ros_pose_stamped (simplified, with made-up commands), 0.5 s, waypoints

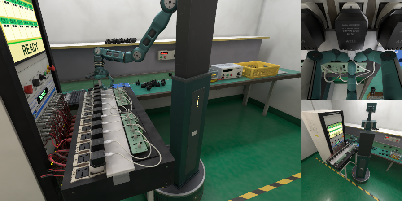R 336 339 158, -8 -20 -98, 64 -76 11, 12, tips 0 -14 137, 13 7 137, -12 7 137. Base. Camera -684 745 540, 72 -56 -41, -62 -79 -2
pose: {position: {x: 0.3362, y: 0.3392, z: 0.1582}, orientation: {x: 0.937, y: 0.333, z: -0.071, w: 0.083}}
gripper: {position: 0.0119}
thumb: {thumb_x: 0.0000, thumb_y: -0.0143, thumb_z: 0.1366}
index: {index_x: 0.0128, index_y: 0.0074, index_z: 0.1370}
middle: {middle_x: -0.0119, middle_y: 0.0068, middle_z: 0.1365}
base: {forward: 0.0000, left: 0.0000, turn_left: 0.000}

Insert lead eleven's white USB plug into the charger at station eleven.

pose: {position: {x: 0.3364, y: 0.3410, z: 0.1616}, orientation: {x: 0.937, y: 0.333, z: -0.071, w: 0.083}}
gripper: {position: 0.0000}
thumb: {thumb_x: 0.0000, thumb_y: -0.0033, thumb_z: 0.1287}
index: {index_x: -0.0023, index_y: -0.0012, index_z: 0.1247}
middle: {middle_x: 0.0035, middle_y: -0.0019, middle_z: 0.1243}
base: {forward: -0.0001, left: 0.0000, turn_left: 0.000}
